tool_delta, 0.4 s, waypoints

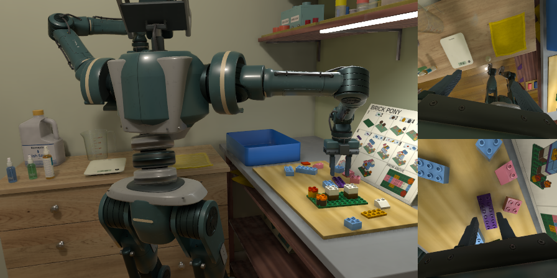R 458 411 1155, 0 100 -1, 100 0 -9, 40. L -282 63 1444, 0 100 0, 95 0 -32, 110. Base. Camera 465, -1 23 97, 100 4 0

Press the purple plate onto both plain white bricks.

R500502530 B500500500
